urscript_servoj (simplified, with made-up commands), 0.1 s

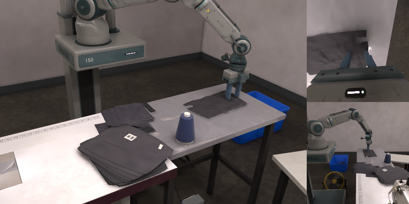R joints -36 69 12 65 -16 47 52, 540 437 701, 0 0 -100, 2 100 0, 42. Torso joints 485. Camera 1339 -486 1264, -75 48 -46, 53 85 3
servoj([-0.6250, 1.2104, 0.2166, 1.1281, -0.2732, 0.8279, 0.9084])
rq_move(158)
set_torso([0.485])

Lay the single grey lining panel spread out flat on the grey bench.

servoj([-0.6261, 1.1702, 0.2169, 1.1698, -0.2699, 0.8273, 0.9157])
rq_move(223)
